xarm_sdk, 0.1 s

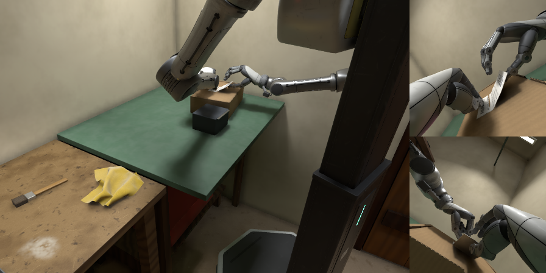R 558 -185 933, 76 41 -50, 44 24 87, 22, tips 15 30 134, 25 68 135, 7 68 135, -11 69 131. L 627 -147 900, 30 -54 -78, -38 69 -62, 0, tips 18 -49 133, 17 -58 136, 7 -48 71, -11 -46 62. Base. Camera -305 725 1350, 65 -58 -50, -65 -76 3
right.set_servo_cartesian([557.9, -185.1, 933.0, 120.0, 0.2, 118.3])
right.set_gripper_position(182)
right.move_thumb(15.1, 29.8, 134.3)
right.move_index(25.2, 68.2, 135.0)
right.move_middle(6.9, 68.3, 135.0)
right.move_ring(-11.1, 68.9, 131.4)
left.set_servo_cartesian([627.3, -146.7, 899.8, -141.7, 0.0, -151.0])
left.set_gripper_position(0)
left.move_thumb(18.4, -49.3, 133.3)
left.move_index(17.5, -58.2, 136.4)
left.move_middle(6.8, -47.7, 70.5)
left.move_ring(-11.3, -45.8, 62.2)
base.move(0.0, 0.0, 0.0)

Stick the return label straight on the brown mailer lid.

right.set_servo_cartesian([558.3, -185.4, 932.7, 120.0, 0.1, 118.3])
right.set_gripper_position(179)
right.move_thumb(15.1, 30.5, 134.2)
right.move_index(25.2, 68.3, 135.0)
right.move_ring(-11.1, 68.9, 131.0)
left.set_servo_cartesian([627.4, -148.0, 895.0, -141.9, 0.0, -151.0])
left.move_thumb(20.9, -74.3, 120.8)
left.move_index(23.5, -26.2, 121.4)
left.move_middle(6.8, -47.7, 69.5)
left.move_ring(-11.3, -45.5, 62.3)
base.move(0.0, -0.1, 0.0)
